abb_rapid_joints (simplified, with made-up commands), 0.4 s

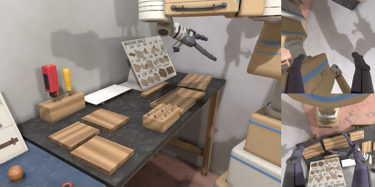R joints 159 -17 -112 72 -67 75 92, 284 17 455, 0 0 -100, 0 100 0, 126, tips 0 -74 146, 0 74 147. L joints 89 45 -94 102 -37 47 -64, 321 76 276, -37 -83 -42, 72 -54 43, 126, tips 0 75 146, 0 -74 147. Torso joints 523. Base. Camera -241 918 430, 73 -59 -36, -63 -78 0
T_ROB_R: MoveAbsJ [159.0,-16.8,-112.4,72.5,-67.1,74.6,91.6], v10, fine, tool0;
T_ROB_R: g_MoveTo 126.1;
T_ROB_R: Set_thumb [0.0,-74.4,146.1];
T_ROB_R: Set_index [0.0,73.6,146.7];
T_ROB_L: MoveAbsJ [88.5,44.8,-94.5,102.3,-36.9,47.4,-64.5], v10, fine, tool0;
T_ROB_L: g_MoveTo 126.1;
T_ROB_L: Set_thumb [0.0,74.5,146.0];
T_ROB_L: Set_index [0.0,-74.0,146.6];
Set_torso [523.2];
Set_base [0.0,0.0,0.0];

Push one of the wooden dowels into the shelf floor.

T_ROB_R: MoveAbsJ [158.9,-16.8,-112.2,72.6,-67.1,74.4,91.7], v10, fine, tool0;
T_ROB_L: MoveAbsJ [107.7,36.8,-107.7,101.5,-49.7,42.5,-83.6], v200, fine, tool0;
